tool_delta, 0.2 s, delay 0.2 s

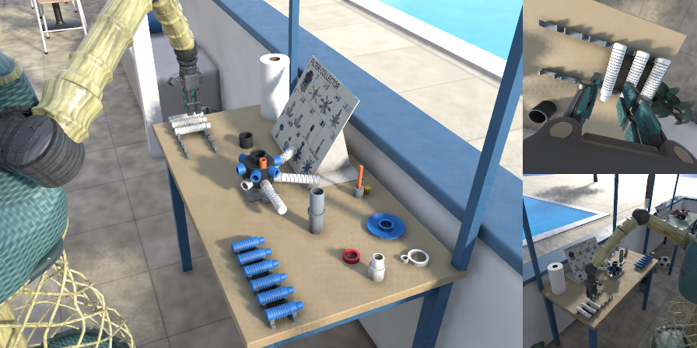R -276 857 1693, 0 100 0, -36 0 93, 37. Base. Camera 1775, -1 57 82, 100 2 0

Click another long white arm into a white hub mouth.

R500500505500500500500 B500500500
